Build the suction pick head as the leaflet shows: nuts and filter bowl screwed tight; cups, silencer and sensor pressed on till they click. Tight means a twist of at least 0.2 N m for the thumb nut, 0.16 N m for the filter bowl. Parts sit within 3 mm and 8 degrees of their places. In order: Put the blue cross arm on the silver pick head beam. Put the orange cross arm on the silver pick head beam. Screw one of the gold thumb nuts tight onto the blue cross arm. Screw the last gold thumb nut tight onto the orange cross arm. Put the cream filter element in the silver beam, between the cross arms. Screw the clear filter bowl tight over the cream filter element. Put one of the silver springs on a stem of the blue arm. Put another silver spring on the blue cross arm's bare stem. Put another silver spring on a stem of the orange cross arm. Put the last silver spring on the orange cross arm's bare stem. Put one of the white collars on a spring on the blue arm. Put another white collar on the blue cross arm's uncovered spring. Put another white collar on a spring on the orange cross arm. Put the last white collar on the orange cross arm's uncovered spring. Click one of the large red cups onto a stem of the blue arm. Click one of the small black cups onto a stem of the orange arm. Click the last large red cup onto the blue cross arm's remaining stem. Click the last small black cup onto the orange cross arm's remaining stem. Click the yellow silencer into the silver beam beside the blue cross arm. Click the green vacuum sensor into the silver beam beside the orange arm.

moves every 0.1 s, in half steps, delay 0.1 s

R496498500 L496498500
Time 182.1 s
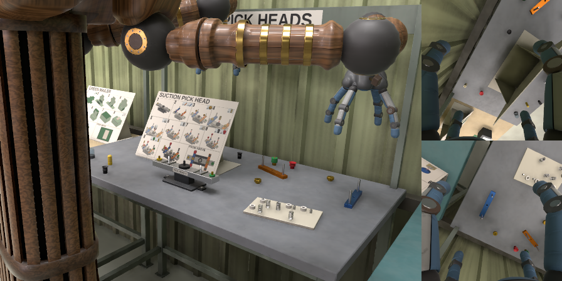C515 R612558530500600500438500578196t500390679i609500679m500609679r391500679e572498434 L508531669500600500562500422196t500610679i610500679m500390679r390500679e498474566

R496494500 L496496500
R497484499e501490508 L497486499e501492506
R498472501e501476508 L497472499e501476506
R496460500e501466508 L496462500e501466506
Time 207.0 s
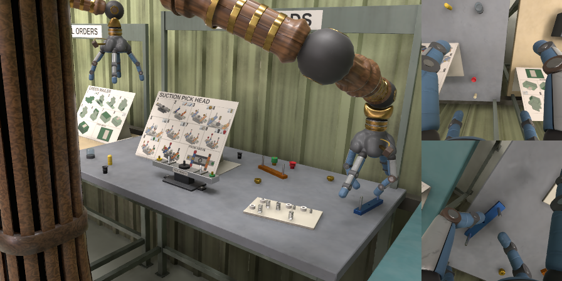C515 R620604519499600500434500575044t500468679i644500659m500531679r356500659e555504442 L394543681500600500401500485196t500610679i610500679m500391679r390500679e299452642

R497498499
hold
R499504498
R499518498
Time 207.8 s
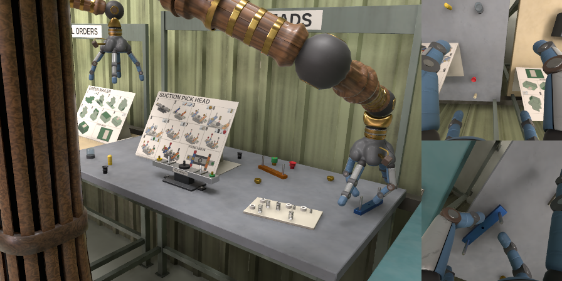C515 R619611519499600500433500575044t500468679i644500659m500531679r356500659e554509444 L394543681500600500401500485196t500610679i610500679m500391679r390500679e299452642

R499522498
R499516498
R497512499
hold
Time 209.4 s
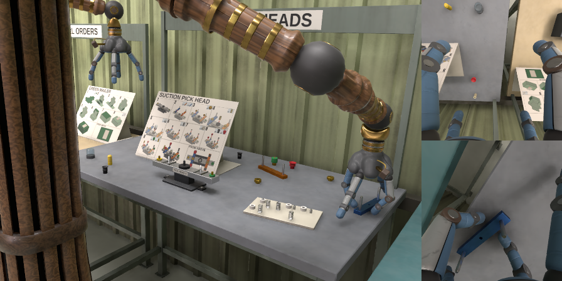C515 R619619519500600500433500575044t500468679i644500659m500532679r356500659e553511447 L394543681500600500401500485196t500610679i610500679m500391679r390500679e299452642

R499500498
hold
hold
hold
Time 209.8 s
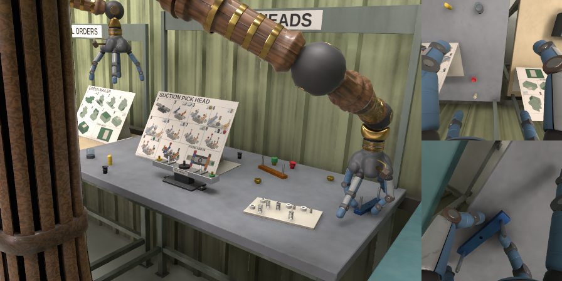C515 R619619519500600500433500575044t500468679i644500659m500532679r356500659e553511447 L394543681500600500401500485196t500610679i610500679m500391679r390500679e299452642

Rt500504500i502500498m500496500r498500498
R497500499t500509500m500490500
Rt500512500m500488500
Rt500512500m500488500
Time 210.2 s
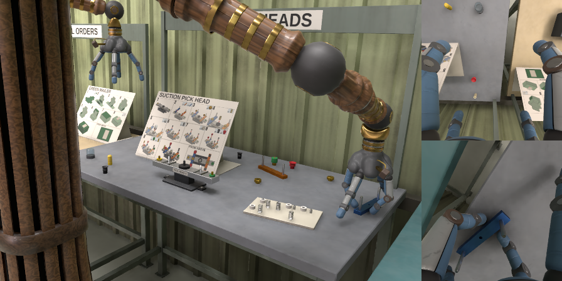C515 R619619519500600500433500575029t500476679i643500660m500524679r357500660e553511447 L394543681500600500401500485196t500610679i610500679m500391679r390500679e299452642

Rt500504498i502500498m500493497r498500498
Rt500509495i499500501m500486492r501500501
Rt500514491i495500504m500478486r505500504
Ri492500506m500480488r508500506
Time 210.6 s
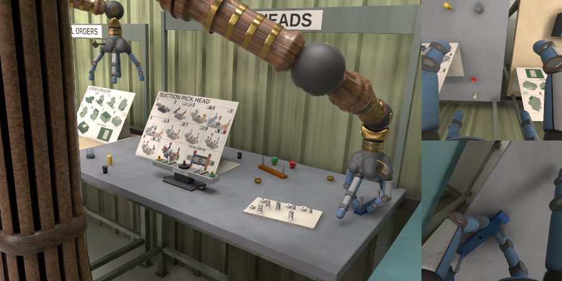C515 R619619519500600500433500575019t500481678i641500662m500519678r359500662e553511447 L394543681500600500401500485196t500610679i610500679m500391679r390500679e299452642

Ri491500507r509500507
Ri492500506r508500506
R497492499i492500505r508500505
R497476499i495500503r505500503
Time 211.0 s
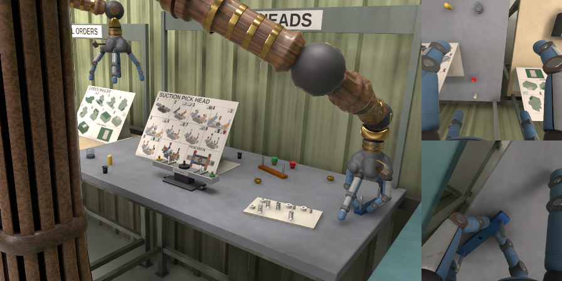C515 R619619519500600500433500575019t500481678i631500670m500519678r369500670e553511446 L394543681500600500401500485196t500610679i610500679m500391679r390500679e299452642

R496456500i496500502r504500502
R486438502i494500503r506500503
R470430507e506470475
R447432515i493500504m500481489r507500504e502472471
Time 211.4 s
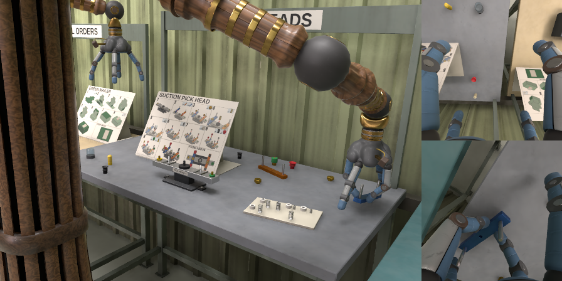C515 R616607520500600500433500575019t500481678i624500673m500519678r376500673e554506441 L394543681500600500401500485196t500610679i610500679m500391679r390500679e299452642

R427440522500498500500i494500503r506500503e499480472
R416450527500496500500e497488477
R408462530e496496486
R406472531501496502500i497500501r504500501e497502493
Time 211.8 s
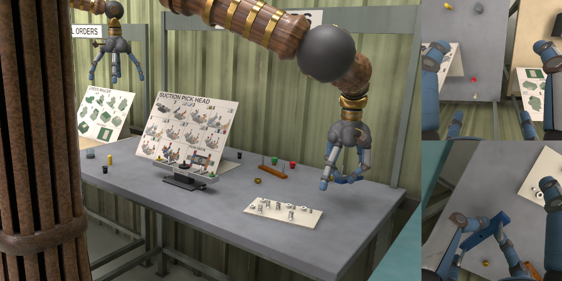C515 R598596526501600500432501574019t500481678i618500676m500519678r381500676e553503434 L394543681500600500401500485196t500610679i610500679m500391679r390500679e299452642

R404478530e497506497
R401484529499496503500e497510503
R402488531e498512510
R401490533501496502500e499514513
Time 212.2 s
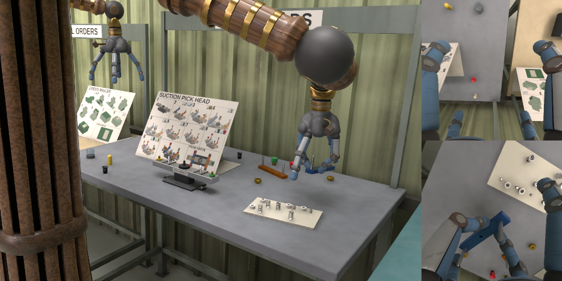C515 R577592533501600500430501572019t500481678i616500677m500519678r383500676e551504433 L394543681500600500401500485196t500610679i610500679m500391679r390500679e299452642

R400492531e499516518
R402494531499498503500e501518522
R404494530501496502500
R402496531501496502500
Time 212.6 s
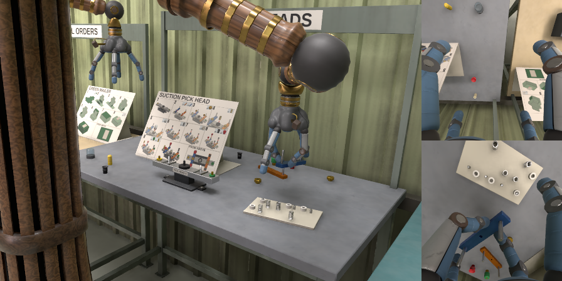C515 R555591540501600500429501570019t500481678i616500677m500519678r383500676e551508436 L394543681500600500401500485196t500610679i610500679m500391679r390500679e299452642

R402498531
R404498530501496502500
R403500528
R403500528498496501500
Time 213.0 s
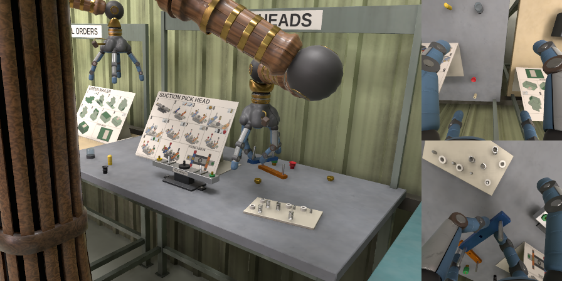C515 R533591547500600500427500568019t500481678i616500677m500519678r383500676e550515444 L394543681500600500401500485196t500610679i610500679m500391679r390500679e299452642

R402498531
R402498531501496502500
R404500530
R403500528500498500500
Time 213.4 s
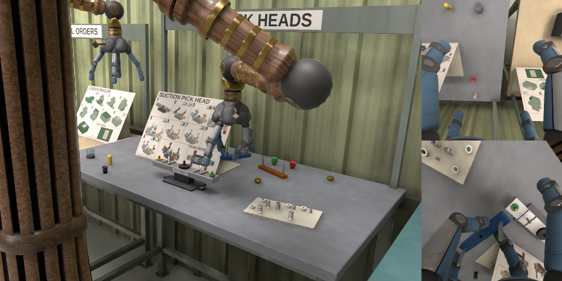C515 R512591554500600500425500567019t500481678i616500677m500519678r383500676e549522457 L394544681500600500401500485196t500610679i610500679m500391679r390500679e299452642

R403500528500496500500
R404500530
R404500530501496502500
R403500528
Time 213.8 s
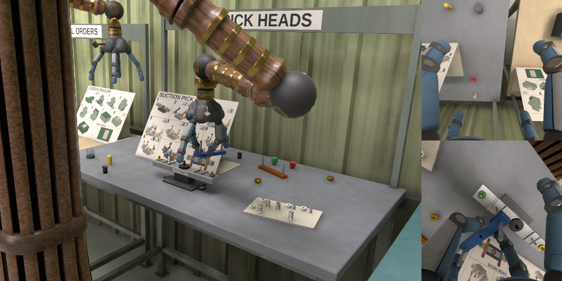C515 R490591562500600499424500565019t500481678i616500677m500519678r383500676e545530474 L394544681500600500401500485196t500610679i610500679m500391679r390500679e299452642

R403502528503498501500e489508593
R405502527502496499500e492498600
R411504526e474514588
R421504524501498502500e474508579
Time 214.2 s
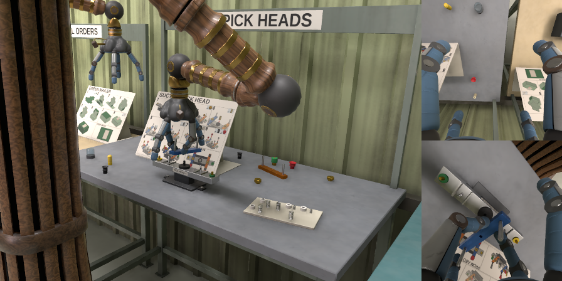C515 R469592568501600500423501563019t500481678i616500677m500519678r383500676e541533495 L394544681500600500401500485196t500610679i610500679m500391679r390500679e299452642

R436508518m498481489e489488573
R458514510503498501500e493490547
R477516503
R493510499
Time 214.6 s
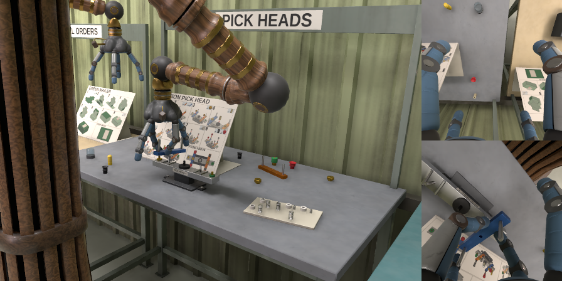C515 R458595572501600500422500562019t500481678i616500677m500519678r383500676e538532505 L394544681500600500401500485196t500610679i610500679m500391679r390500679e299452642

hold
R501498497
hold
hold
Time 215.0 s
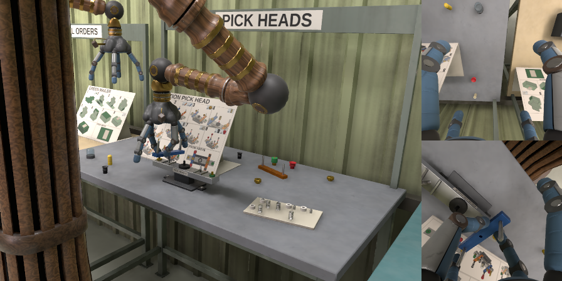C515 R458595572500600500422500562019t500481678i616500677m500519678r383500676e538533505 L394543681500600500401500485196t500610679i610500679m500391679r390500679e299452642

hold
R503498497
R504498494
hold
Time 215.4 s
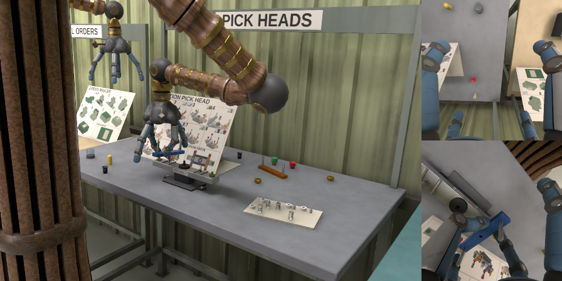C515 R458595572500600500422500562019t500481678i616500677m500519678r383500676e538533505 L394544681500600500401500485196t500610679i610500679m500391679r390500679e299452642

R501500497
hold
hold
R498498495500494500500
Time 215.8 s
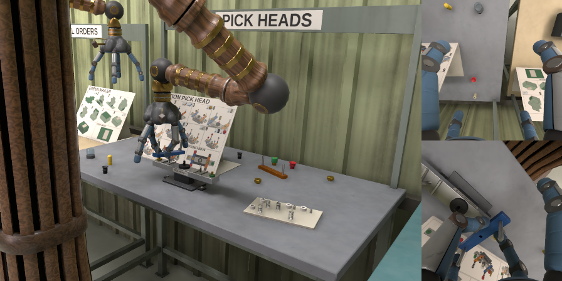C515 R459596572500600500422500562019t500481678i616500677m500519678r383500676e538533505 L394544681500600500401500485196t500610679i610500679m500391679r390500679e299452642

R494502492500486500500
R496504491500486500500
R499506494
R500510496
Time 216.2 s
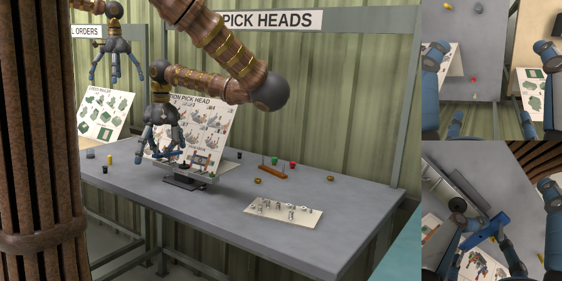C515 R458597571500600500417500556018t500481678i616500677m500519678r383500676e539531505 L394544681500600500401500485196t500610679i610500679m500391679r390500679e299452642

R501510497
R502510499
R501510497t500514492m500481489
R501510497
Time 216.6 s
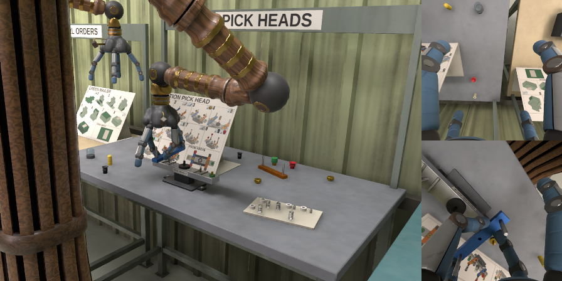C515 R458599571500600500417500556018t500481678i616500677m499519678r383500676e539532505 L394544681500600500401500485196t500610679i610500679m500391679r390500679e299452642

R498510496
R498508496
R498508496
R498508496m502481489
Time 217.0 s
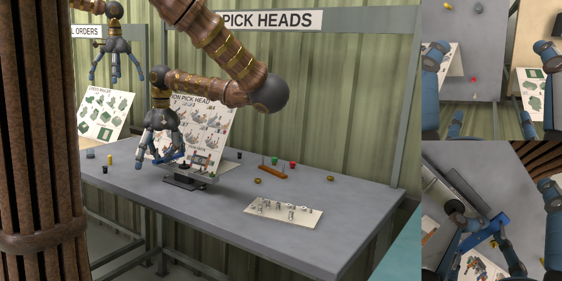C515 R458601571500600500417500556018t500481678i616500677m498519678r383500676e538533505 L394544681500600500401500485196t500610679i610500679m500391679r390500679e299452642

R500510496
R500510496
R498508496
R498506496m503481490r501500501
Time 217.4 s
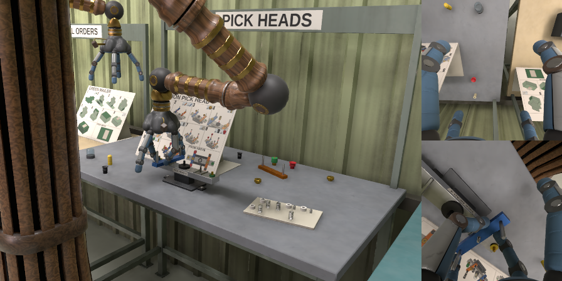C515 R458604571500600500417500556018t500481678i616500677m498519678r383500676e538533504 L394544681500600500401500485196t500610679i610500679m500391679r390500679e299452642

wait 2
Rt500510494m503486492
R500498496t500504498m501495497r501500500
Rt500499500m500501500r501500500
Rt500499500m500501500r500500499
Rt500498500m500501500r499500500
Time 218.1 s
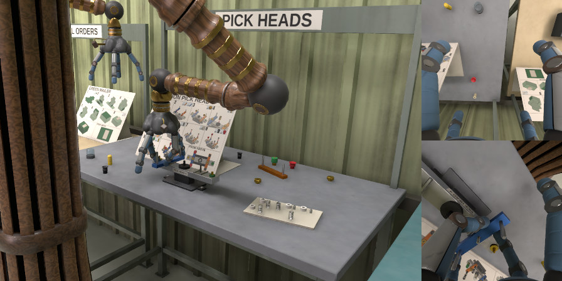C515 R458604571500600500417500556022t500480678i616500677m498521678r383500676e538533504 L394544681500600500401500485196t500610679i610500679m500391679r390500679e299452642

R499496498t500498500m500502500r500500501
R499480498t500496499m500504499r500500501
R501464497t500497500
R501458497i509500496m501503500r493500496
